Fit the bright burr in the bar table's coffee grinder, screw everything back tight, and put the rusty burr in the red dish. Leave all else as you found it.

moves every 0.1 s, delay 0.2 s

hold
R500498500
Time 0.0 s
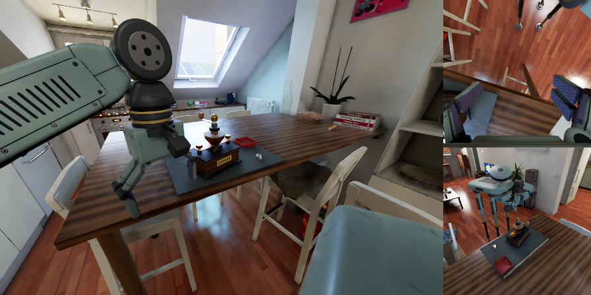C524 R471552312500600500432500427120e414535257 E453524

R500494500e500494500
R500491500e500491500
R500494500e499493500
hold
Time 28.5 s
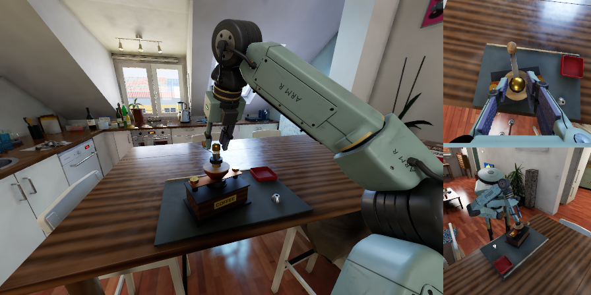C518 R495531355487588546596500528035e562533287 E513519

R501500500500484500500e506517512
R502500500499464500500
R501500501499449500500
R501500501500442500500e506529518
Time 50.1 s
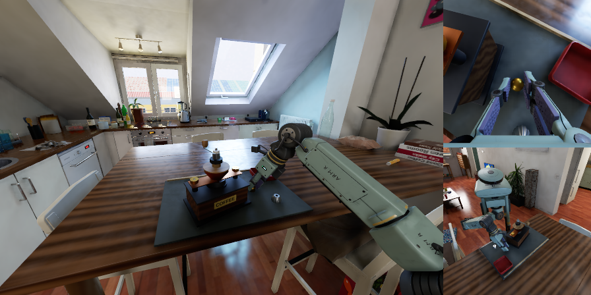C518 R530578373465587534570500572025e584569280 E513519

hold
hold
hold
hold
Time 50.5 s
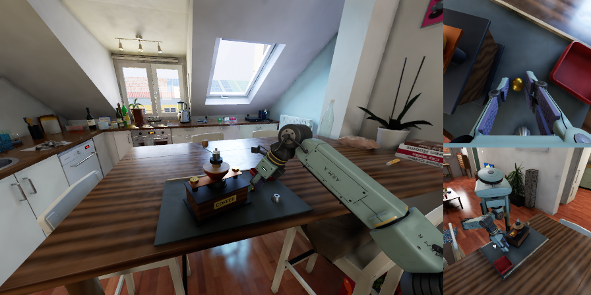C518 R530579373465587534570500572035e584569280 E513519

hold
hold
R500494500
R500484500
R500469500
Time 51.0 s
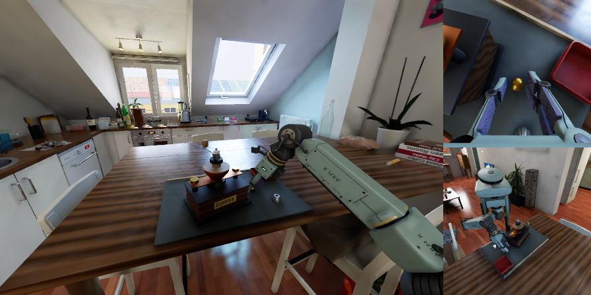C518 R530579373465587534570500572040e584569280 E513519

R500457501
R500449501
R499446500500500500494
R499445500
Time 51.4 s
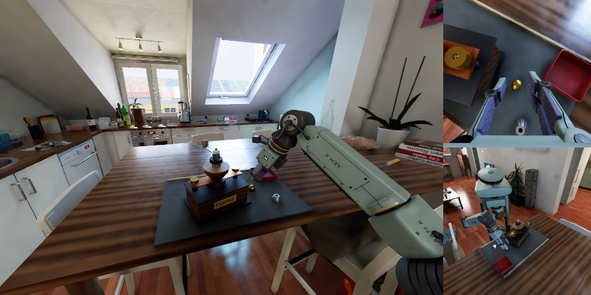C518 R530567373465587534570500572041e581562282 E513519

R499446501
R500449501
R499454500
R494463497499500499500
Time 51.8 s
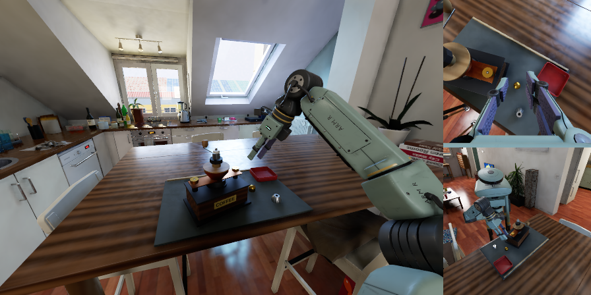C518 R530544373465587534570501572035e573548286 E513519

R487474494499501498500
R474483488498501497500
R461489482497501496500
R453495477497501496500e490492504
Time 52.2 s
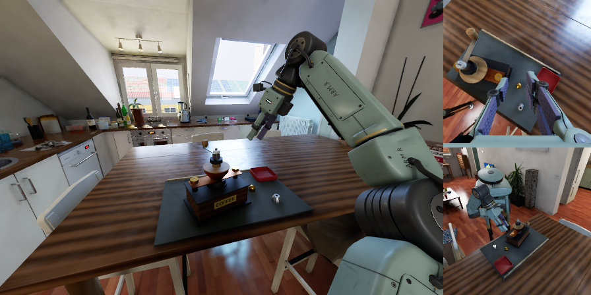C518 R527527372466588533570500572035e563537289 E513519

R453501477497501496500e491498509
R455507478496500496500e491500510
R458511480496500496500e491500510
R470513486
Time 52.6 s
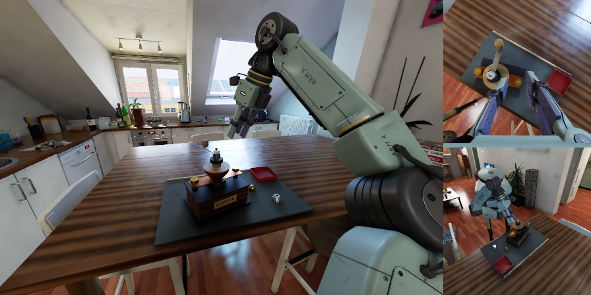C518 R509524363472591530571499570035e559533290 E513519

R485512493498500499500
R496507497
R499503499
hold
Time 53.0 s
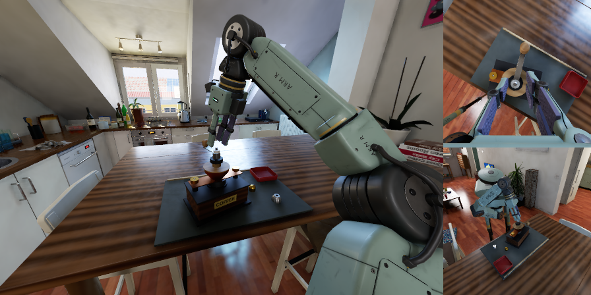C518 R496529357476594526571499570035e557533293 E513519

hold
hold
hold
hold
R500503499501500500500
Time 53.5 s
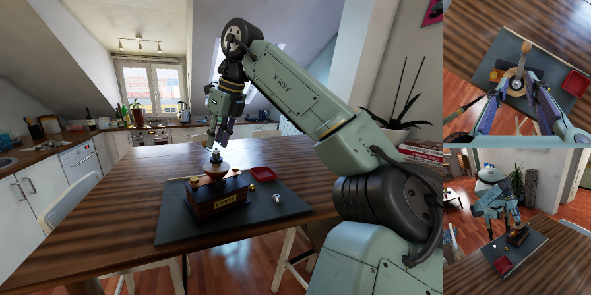C518 R495530356476594525571499570035e557534293 E513519

R500507499
R500508499
R500507500
R500505500
hold
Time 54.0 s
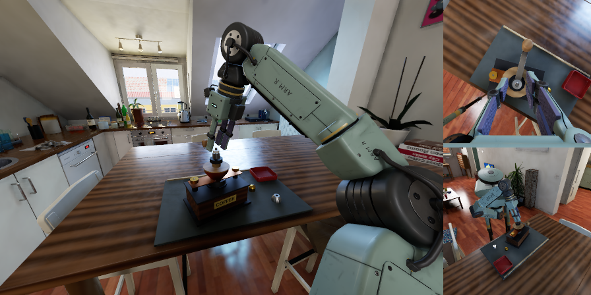C518 R495532356476593526571499570035e558535293 E513519

hold
R500500500500500500481
hold
hold
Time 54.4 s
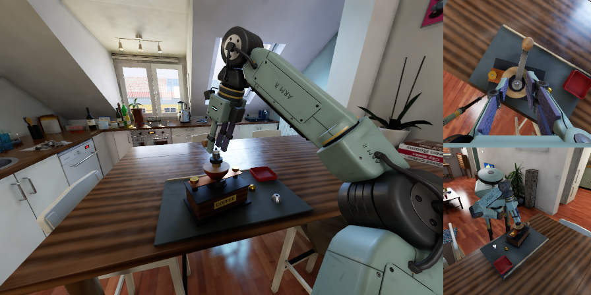C518 R495533356476593526571499570035e559536293 E513519

hold
hold
hold
hold
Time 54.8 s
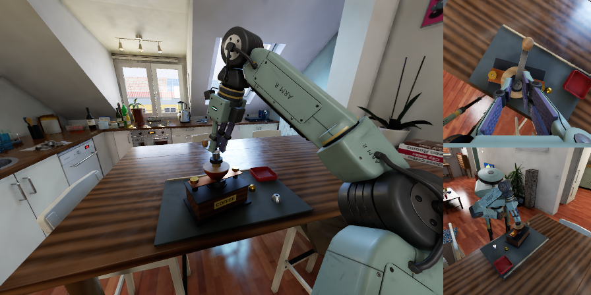C518 R495534356476593526571499570019e559536293 E513519

hold
R500495500
R500490500500499500500
R500486500
R499485499501500501500
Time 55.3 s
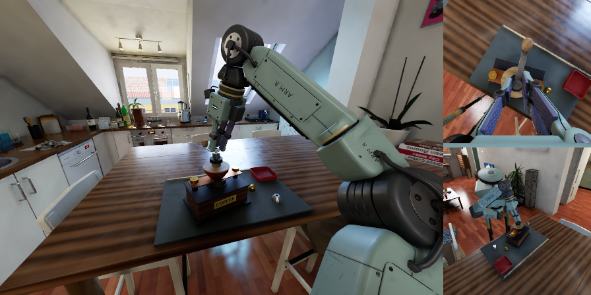C518 R495532356476593526571499570018e559535293 E513519

R495484496504500502500
R489483492506500504500
R478488486e497500504
R467494480e489501513
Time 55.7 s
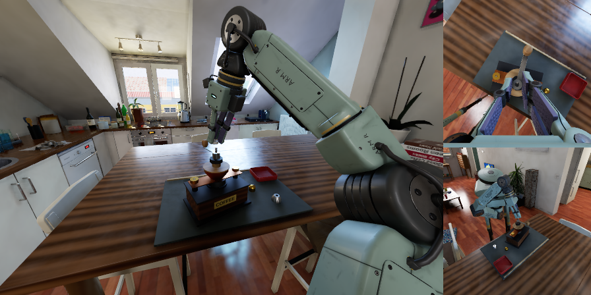C518 R494525355474592529570498571018e556532292 E513519

R459502477499500499500e484501517
R456508476498500498500e480500519
R456514476496500497500e479500519
R461518478495500497500e479500517
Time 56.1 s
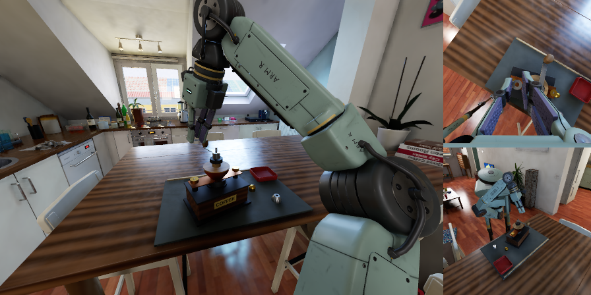C518 R479524346473591531571497571018e553532296 E513519

R470521484493499495500e480501516
R480523491491499494500e482503515
R489526496493500496500e493507511
R496530499497500498500e506514508
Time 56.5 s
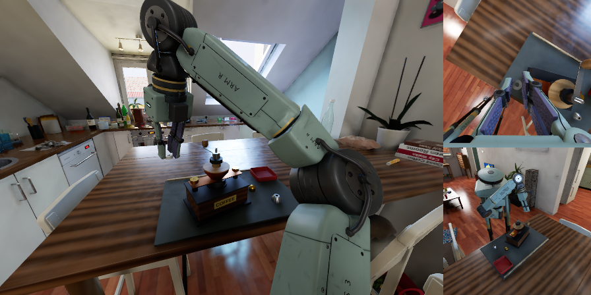C518 R464532338479595523570498571018e544532303 E513519

R500538500
R501547500
R501552500
R501552500
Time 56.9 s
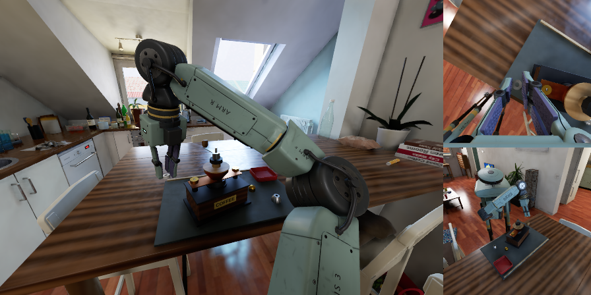C518 R462547338482597519570499571018e544538307 E513519

R500550500
R500546500
R500537500e509521505
R500524500
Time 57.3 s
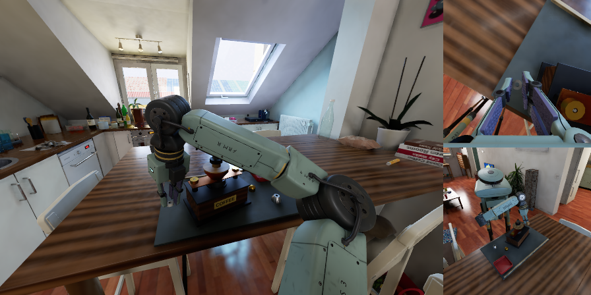C518 R462569338482597519570499571018e552548309 E513519

R500515500
R501509500
R500505500
R500503500500500500516
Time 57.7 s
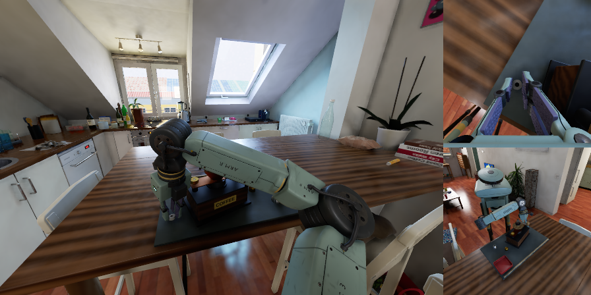C518 R462579338482597519570499571018e555555311 E513519

R500502501
hold
hold
hold
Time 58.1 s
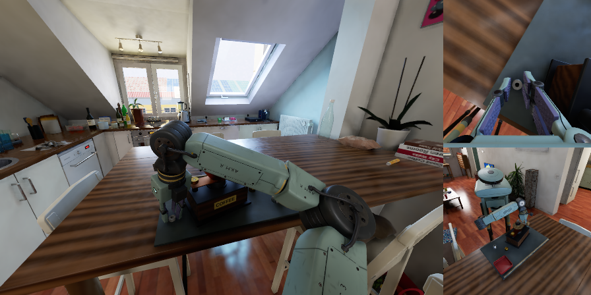C518 R462580338482597519570499571027e556555311 E513519

hold
hold
hold
R500494500
R500485501
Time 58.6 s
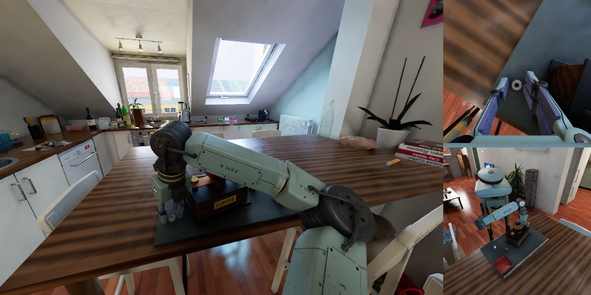C518 R462580338482597519570499571033e555555311 E513519

R500471500
R500459500500500500503
R500451500
R500449500
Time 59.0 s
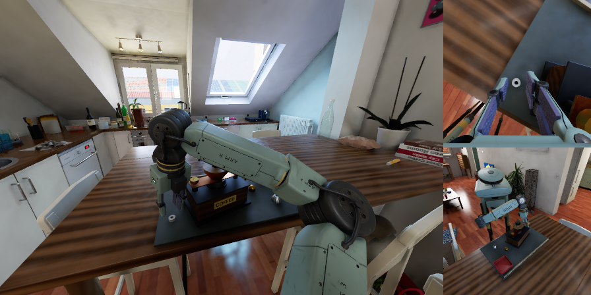C518 R463571338482597519570500571035e554552310 E513519

R499448500
R500448500e480476496
R500452500
R501460501
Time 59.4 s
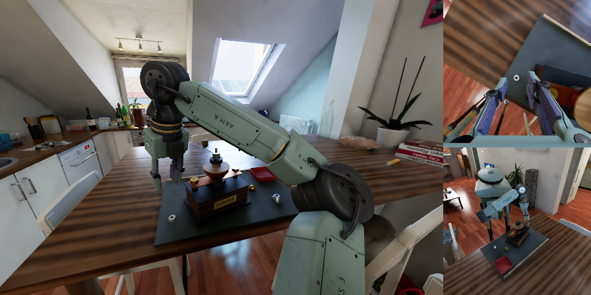C518 R463549338482597518570500571037e548541308 E513519

R505467502504501503500
R512474505508502506500
R523479512508505506500
R533482518506507505500
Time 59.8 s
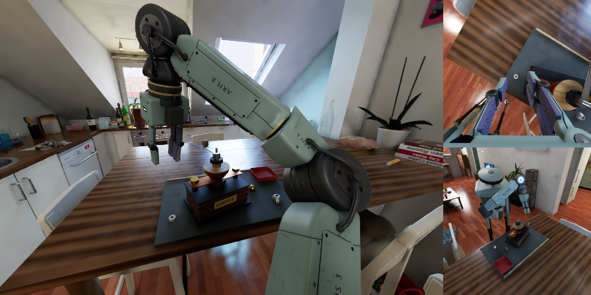C518 R464532338479595522571499571037e542533305 E513519

R540486523504508505500
R544490525503509504500
R544497525503509503500
R539503523502509502500
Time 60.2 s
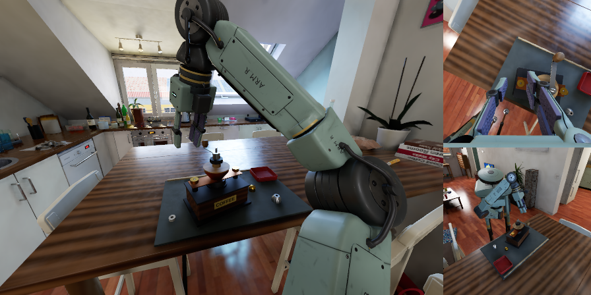C518 R479525346474591532578500563037e550534300 E513519

R531509519498507499500
R521514515495505496500
R509516508495503496500
R502513503e501507505
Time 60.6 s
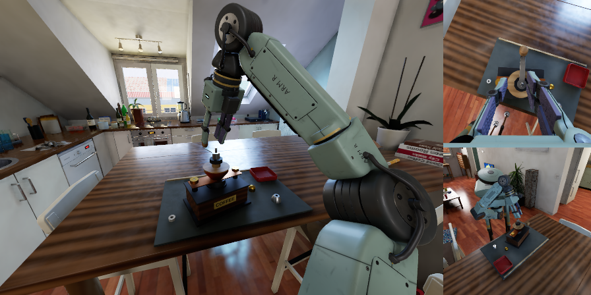C518 R494527355477591534584501554037e556538297 E513519

R501507500
hold
hold
hold
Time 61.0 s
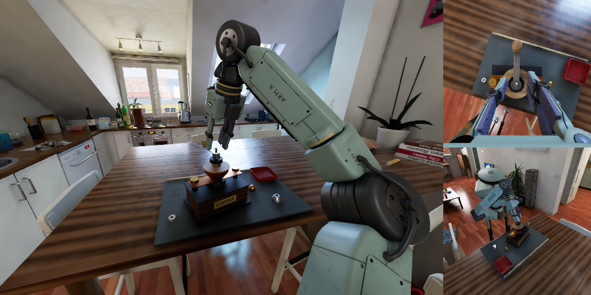C518 R496531357480593532585501552037e557540299 E513519

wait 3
R499507499500501499500
R498513498500502499500
R499514499500502500500
R500511500
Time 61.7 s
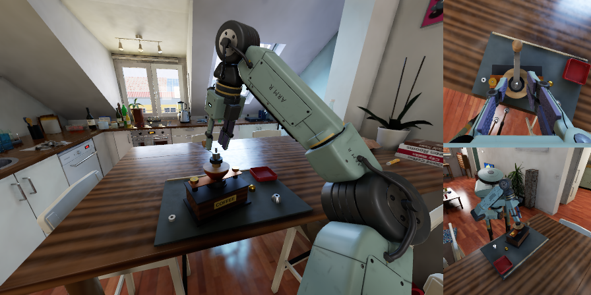C518 R495532357481593532586500552037e557540299 E513519

R500506500
R500502500
hold
R500500500500500500475
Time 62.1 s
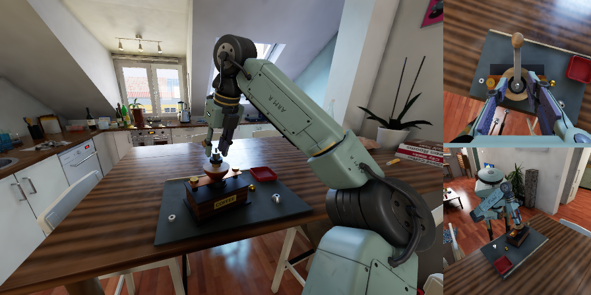C518 R495537356481593532587500550037e560542298 E513519

hold
hold
hold
hold
hold
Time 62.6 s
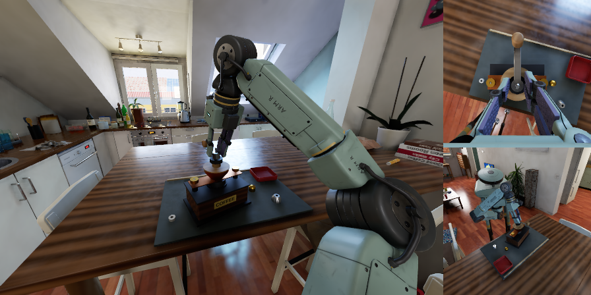C518 R495537356481593532587500550024e560542298 E513519

hold
hold
hold
hold
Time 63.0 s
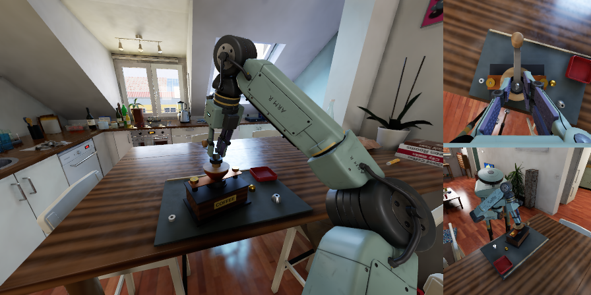C518 R495537356481593532587500550023e560542298 E513519

hold
hold
R500497499502500501500
R500494499504500502500
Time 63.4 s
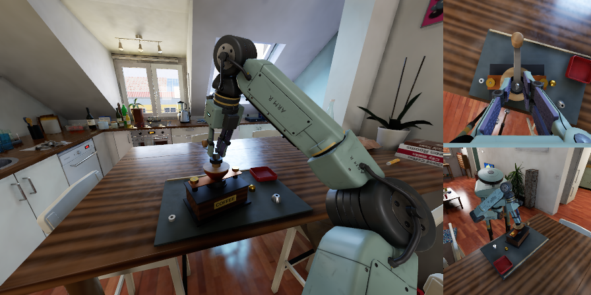C518 R495537356482593532587500550023e560542298 E513519

R500487499504500502500
R501482499502500502500
R500479499501500501500
R500479500
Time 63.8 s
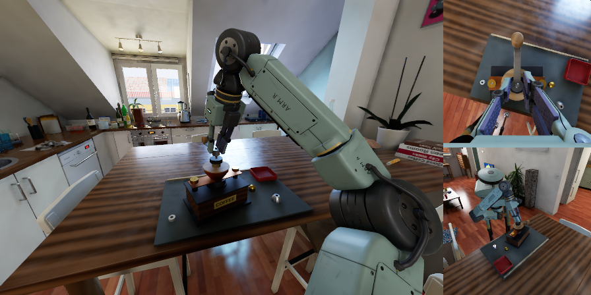C518 R495533356479591536587500550023e560542297 E513519

R498482504500495500500
R496488511499489499500
R493501522497478497500
R489513531496467496500
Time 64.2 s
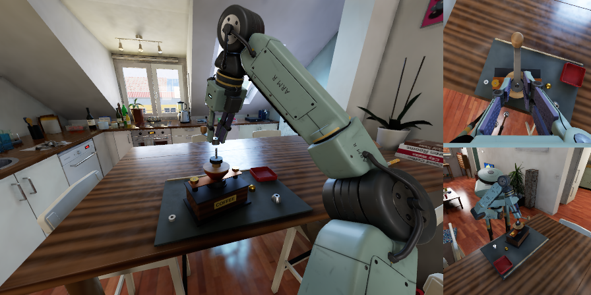C518 R495525357477591535584500555023e556537298 E513519

R487524536496461495500e473507526
R486531536497461495500e472501519
R487535534499462495500e472499517
R488537531500465495500e473503516
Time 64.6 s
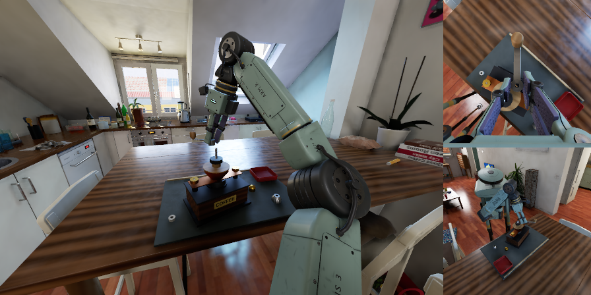C518 R490532370470594515548501588023e545539307 E513519

R491538524500473495500e482509515
R494539516501482496500e496516512
R497542508501491498500e514522507
R500546502e525526503
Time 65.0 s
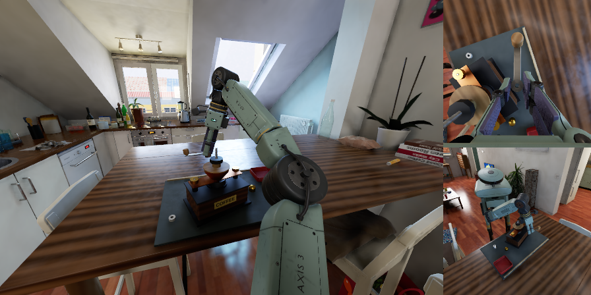C518 R486548382473596500504501600023e534541315 E513519

R501547500e528526500
R501545499500500501500
R501536499
R500524500
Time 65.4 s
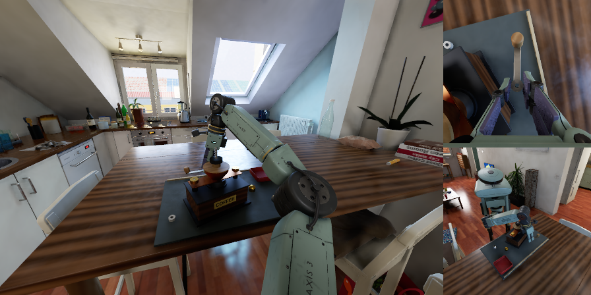C518 R485568383475597500499500600023e542551317 E513519

R500515500
R500510500
hold
R500502500500500500515
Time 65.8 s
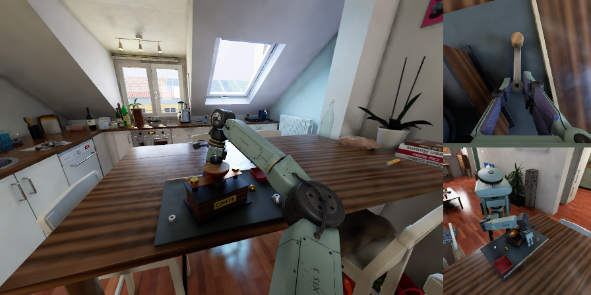C518 R485578383474597500499500600023e548557317 E513519

hold
hold
hold
hold
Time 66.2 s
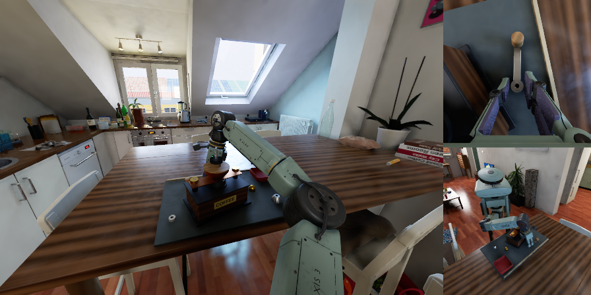C518 R485579383474597500499500600032e549558317 E513519

hold
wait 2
R501493500
R501483500
R500468500
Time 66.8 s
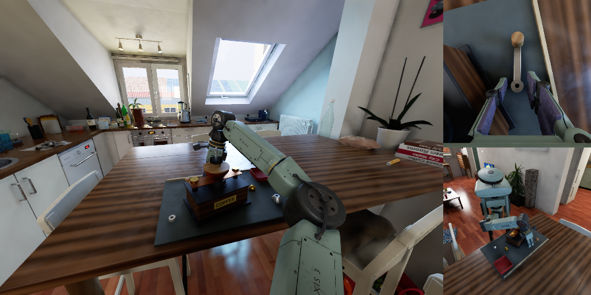C518 R485578383474597500499500600038e548558317 E513519

R499457500
R499449500
R500448500500500500516
R501455498500503500500
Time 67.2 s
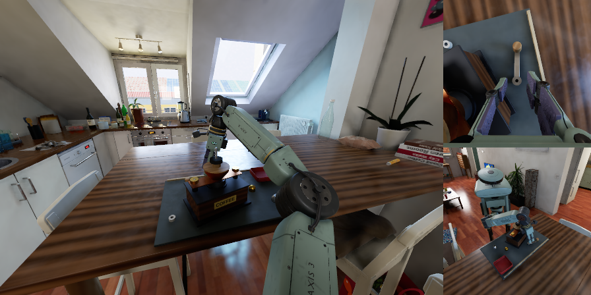C518 R485564383474597500499500600038e543551317 E513519

R502464494500509500500
R506471485500524501500e512479479
R511474475501539503500e534479467
R513478468502548503500e543485462
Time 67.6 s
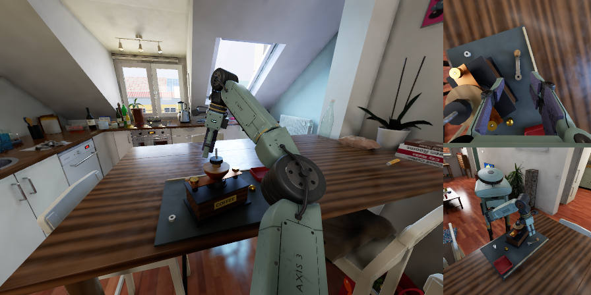C518 R486545381473596502509500600053e534541315 E513519

R513483465502551503500e539492466
R511489467502551503500e531497471
R511492467503551503500e523498476
R510495470503548502500e515499483
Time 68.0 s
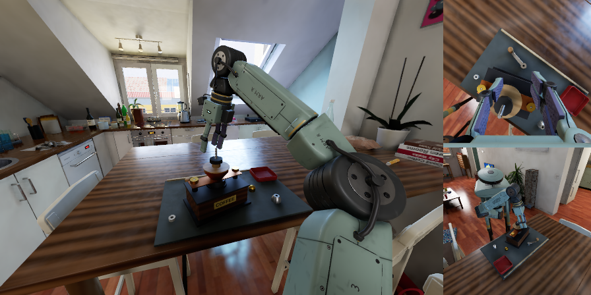C518 R491537368479595523571499570054e549534301 E513519

R508499473503544502500e509499490
R506505481502532501500e506500494
R504508489500519500500e503500496
R502506496499508500500
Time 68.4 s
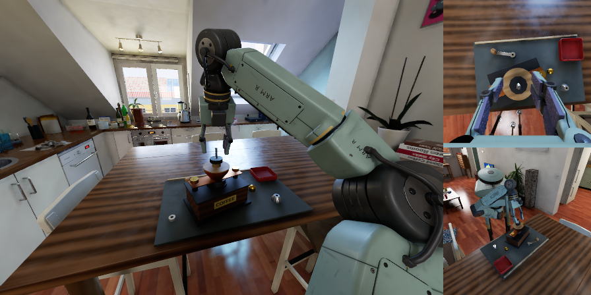C518 R495535356496593537599500511054e556533293 E513519

hold
hold
hold
hold
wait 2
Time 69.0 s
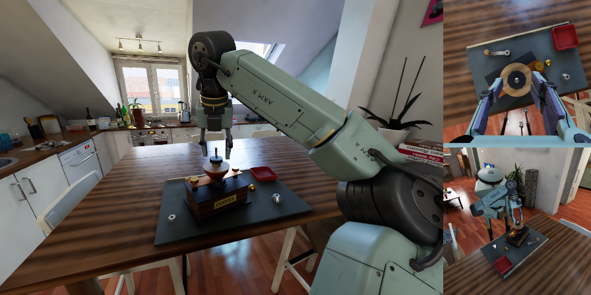C518 R495537354500593537600500500054e557533292 E513519

R500507500500501500500
R499513500
R499514499501501500500
R500511499
R500506499
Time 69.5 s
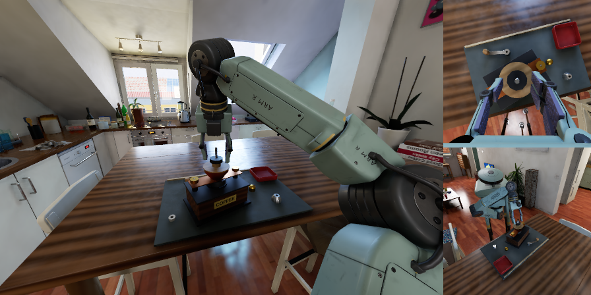C518 R495540354501593537600500499054e558534292 E513519

hold
hold
R500500500500500500475
hold
hold
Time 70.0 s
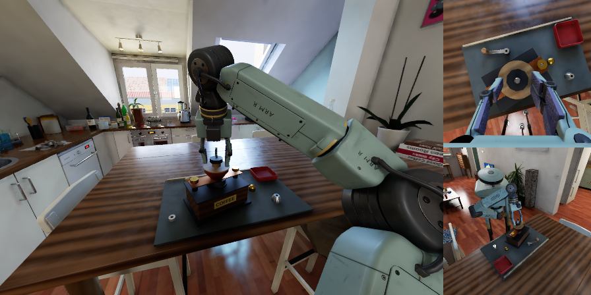C518 R495543354501593538600500498054e560535291 E513519

hold
hold
hold
hold
